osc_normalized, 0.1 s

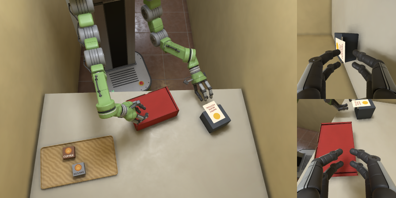R 674 -60 144, -2 67 -74, 100 4 0, 16, tips 19 -16 146, 18 16 147, -18 16 146, -18 -16 147. L 672 317 85, 90 12 -43, -42 -6 -90, 30, tips 18 23 147, 18 -23 147, -18 -23 147, -18 23 146. Base. Camera 1113 -237 1288, -40 18 -90, 33 94 5

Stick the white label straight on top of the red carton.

[0.000, 0.000, 0.000, 0.000, 0.000, 0.000, 0.74, 0.000, 0.000, 0.000, 0.000, 0.000, 0.000, 0.000, 0.000, 0.000, 0.000, 0.000, 0.000, 0.043, 0.009, -0.019, 0.000, 0.000, 0.000, 0.53, 0.000, 0.000, 0.000, 0.000, 0.000, 0.000, 0.000, 0.000, 0.000, 0.000, 0.000, 0.000, 0.000, 0.000, 0.000]
